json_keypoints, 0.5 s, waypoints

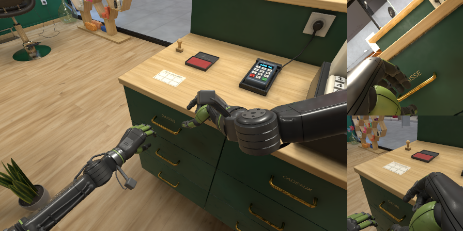R 458 -120 354, 40 53 -75, 89 -41 18, 26, tips 15 18 124, 15 76 125, 7 43 74, -10 40 66, -21 39 59. L 555 -8 146, 51 -52 -68, -48 49 -73, 28, tips 15 -25 125, 21 -68 125, 4 -69 126, -13 -68 122, -27 -70 109. Camera 102 -15 718, 70 -13 -70, -18 -98 0
{"right": {"points": [409.9, -183.5, 444.0, 437.2, -110.5, 349.8, 478.5, -129.7, 358.3], "thumb": [15.3, 17.9, 124.2], "index": [15.0, 75.6, 125.4], "middle": [6.5, 43.0, 74.4], "ring": [-9.8, 40.1, 66.3], "little": [-21.0, 39.1, 59.3]}, "left": {"points": [493.2, 54.1, 228.0, 543.2, 3.2, 128.6, 566.2, -20.2, 163.7], "thumb": [14.6, -25.3, 124.6], "index": [21.1, -68.1, 125.1], "middle": [4.0, -68.6, 125.7], "ring": [-12.6, -68.5, 121.5], "little": [-27.3, -70.5, 109.5]}}

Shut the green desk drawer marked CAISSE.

{"done": true}
